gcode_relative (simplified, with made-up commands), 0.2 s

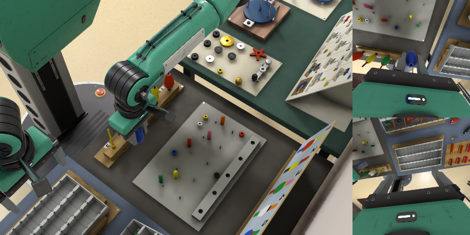R 452 -344 1063, 0 0 -100, 0 -100 0, 110. L 470 -94 915, 0 0 -100, 0 -100 0, 28. Base. Camera 858 -423 1797, -33 41 -85, 79 61 -2

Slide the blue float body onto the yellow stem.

T2 G91 G1 X-38.2 Y-9.7 Z14.6 A0.0 B0.0 C0.0 S0.0
